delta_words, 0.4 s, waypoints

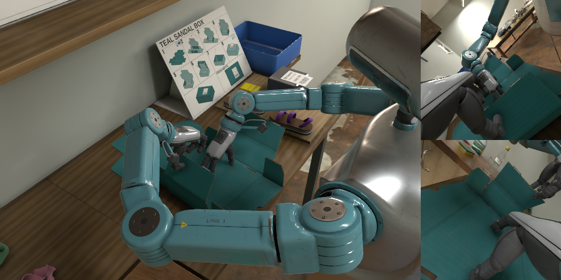R 20 838 894, -3 100 -2, -69 -3 -72, 96, tips 16 -11 122, 21 104 125, 4 106 126. L -55 721 815, 9 99 10, -66 14 -74, 35, tips 15 -12 111, 15 -81 112, 7 -44 74. Base. Camera 853, 0 62 78, 100 1 0

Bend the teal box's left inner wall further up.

R right 1 down 7 tipaway 1 tipright 1t500504501i500502500m498503499 L left 17 up 4 near 17 close 1t500500500i500500500m500500500 B500500500
